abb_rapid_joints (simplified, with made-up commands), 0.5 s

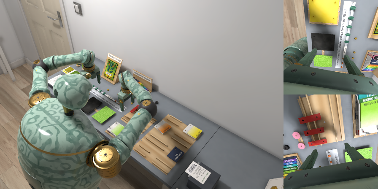R joints 109 -5 -97 67 -115 104 -53, 536 72 79, -1 -1 -100, -100 -3 1, 88. L joints 108 64 -78 116 144 -129 0, 463 306 161, 1 0 -100, 99 -16 1, 88. Torso joints 210. Base. Camera -183 -674 1096, 56 49 -67, 66 -75 0
T_ROB_R: MoveAbsJ [108.8,-4.5,-96.6,66.8,-115.4,104.3,-53.5], v10, fine, tool0;
T_ROB_R: g_MoveTo 87.6;
T_ROB_L: MoveAbsJ [108.0,64.3,-78.5,115.9,143.9,-128.8,-0.1], v10, fine, tool0;
T_ROB_L: g_MoveTo 87.6;
Set_torso [210.3];
Set_base [0.0,0.0,0.0];

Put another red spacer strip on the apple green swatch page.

T_ROB_R: MoveAbsJ [105.5,-9.3,-99.6,48.2,-114.0,101.5,-66.8], v150, fine, tool0;
T_ROB_L: MoveAbsJ [108.0,64.3,-78.4,115.9,143.9,-128.8,-0.2], v10, fine, tool0;
Set_base [0.0,0.1,0.0];
